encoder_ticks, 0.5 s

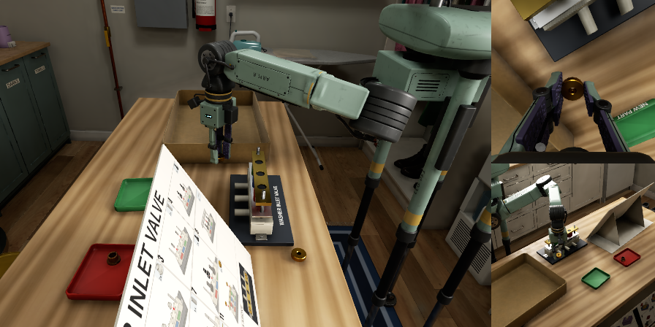R joints -71 112 79 103 66 95 -6, 677 121 970, 0 0 -100, 50 87 0, 27. Torso joints 610. Base. Camera 638 844 1383, -4 -85 -52, -100 2 4
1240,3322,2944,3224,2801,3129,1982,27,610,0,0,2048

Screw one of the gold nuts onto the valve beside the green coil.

1169,3354,2859,3252,2738,3180,1283,22,609,0,0,2048
